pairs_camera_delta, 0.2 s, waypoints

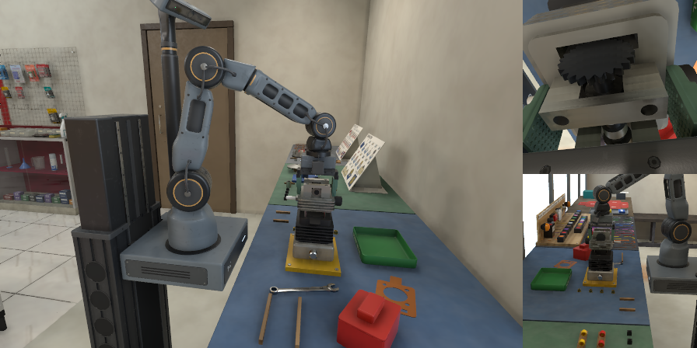R 161 46 838, -1 97 24, 99 5 -16, 88. Base. Camera 456, 1 -97 -25

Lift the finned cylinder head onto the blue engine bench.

position x=+1 y=-37 z=-9 rotation rx=-0.1 ry=+0.0 rz=-0.3 grip=-10 | base forward=+0 left=+0 turn_left=+0.0
